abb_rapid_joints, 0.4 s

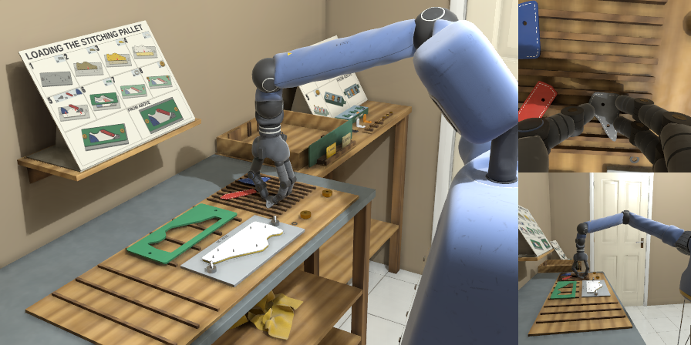R joints 128 52 -138 94 -72 21 -54, 777 -524 39, 0 1 -100, -100 1 0, 25, tips 0 -24 177, 15 23 178, -15 23 178. Torso joints 477. Base. Camera -132 906 826, 51 -77 -39, -84 -54 -3
MoveAbsJ [127.9,51.9,-138.1,93.6,-71.9,21.2,-53.9], vmax, fine, tool0;
g_MoveTo 25.0;
Set_thumb [0.0,-24.4,176.7];
Set_index [15.2,23.2,178.2];
Set_middle [-15.2,22.8,178.3];
Set_torso [476.6];
Set_base [0.0,0.0,0.0];

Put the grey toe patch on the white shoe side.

MoveAbsJ [128.3,51.8,-138.0,93.6,-72.4,21.6,-54.1], vmax, fine, tool0;
g_MoveTo 8.6;
Set_thumb [0.0,-13.0,173.0];
Set_index [15.2,14.5,175.4];
Set_middle [-15.2,14.0,175.6];
